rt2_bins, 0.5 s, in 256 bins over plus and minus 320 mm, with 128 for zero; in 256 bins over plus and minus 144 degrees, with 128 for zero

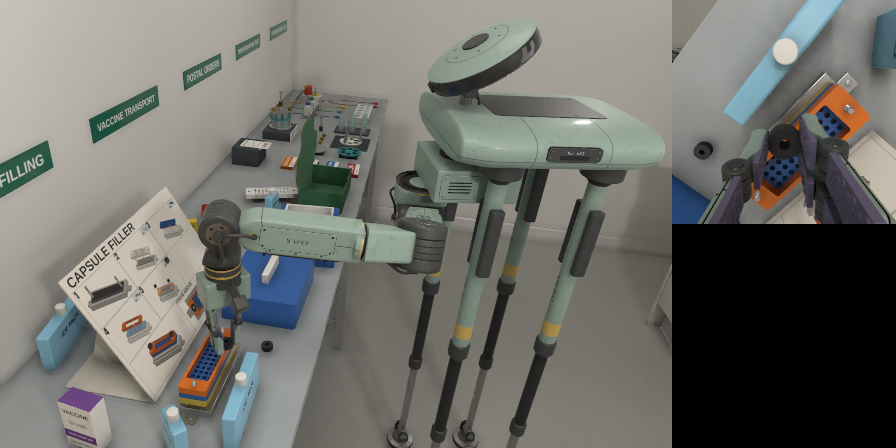R 676 354 142, 0 1 -100, 89 46 1, 24. Base. Camera 585 1128 820, -12 -87 -48, -99 10 6

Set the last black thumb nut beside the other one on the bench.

0 98 106 122 128 128 77 224 128 128 128
